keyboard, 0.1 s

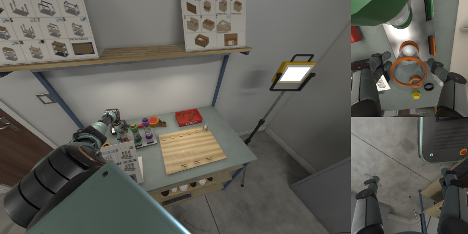R 241 1058 -224, 11 99 9, -79 4 61, 126, tips 0 -75 146, 12 74 147, -12 74 147. L -410 745 570, 0 100 0, 1 0 -100, 76, tips 0 47 146, 12 -46 147, -12 -46 147. Base. Head 35 43. Camera 1699, 0 69 73, 100 0 0

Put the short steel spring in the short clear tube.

L> r4 z7
